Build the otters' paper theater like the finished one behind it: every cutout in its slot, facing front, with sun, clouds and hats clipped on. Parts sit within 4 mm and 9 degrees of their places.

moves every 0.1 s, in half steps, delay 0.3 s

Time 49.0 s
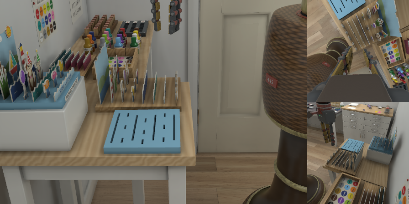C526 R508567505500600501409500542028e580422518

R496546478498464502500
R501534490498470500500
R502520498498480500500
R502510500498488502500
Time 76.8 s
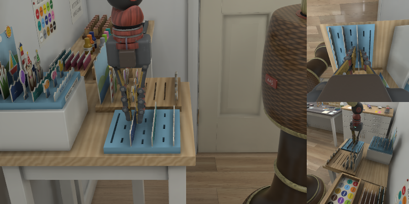C526 R487596447501600501400501506013e553453485

R480430574
R470444597
R469454607
R469462609500500500500
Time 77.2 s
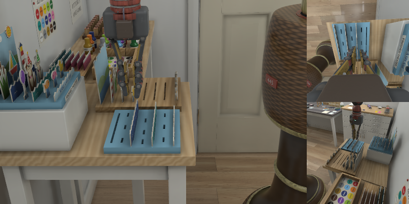C526 R484580457501600500400501506013e557444491

R469462609
R471462610
R471462608
R472472600
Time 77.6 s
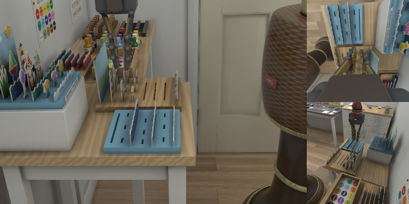C526 R478573478501600500400501505013e557440503

R477486586
R484506561
R490518535
R499518514
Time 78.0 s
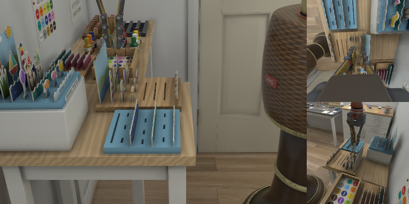C526 R473568495501600499400501505013e557438513

R502510504
hold
hold
hold
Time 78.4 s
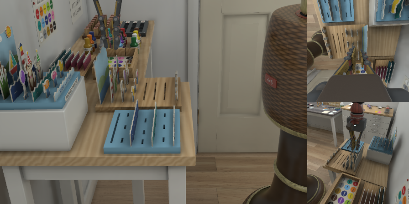C526 R471572500501600500400501505013e555439514

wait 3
R502498500
hold
R502498500
hold
hold
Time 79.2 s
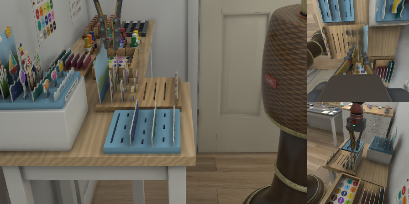C526 R471572500501600500400501505013e554440514

R502510500
R502524500
R502542500
R500546502
R502550502
R502546502
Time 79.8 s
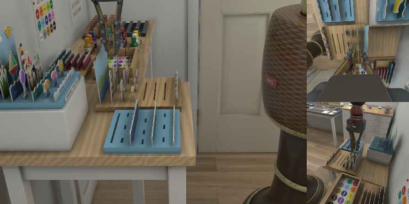C526 R471577499501600500400501505013e552442514

R504540502
R502528500
R502516500
R502510500
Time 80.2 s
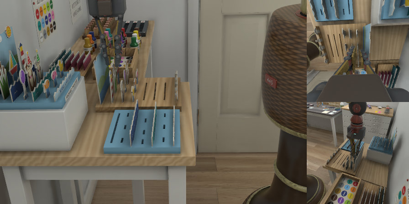C526 R471586499502600500400502505013e548447513

R502502502
hold
hold
R502496502500500500487
